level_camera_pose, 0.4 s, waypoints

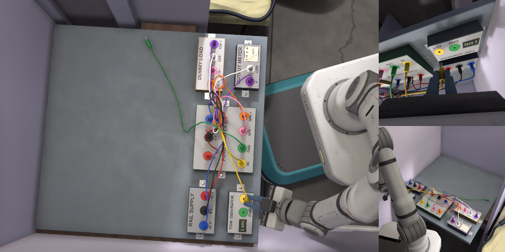R 163 1319 -86, -65 75 14, -28 -6 -96, 11. Base. Camera 1427, -1 100 10, 100 1 0
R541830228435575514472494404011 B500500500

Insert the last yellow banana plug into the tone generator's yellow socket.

R541834228436575517472498404000 B501500500
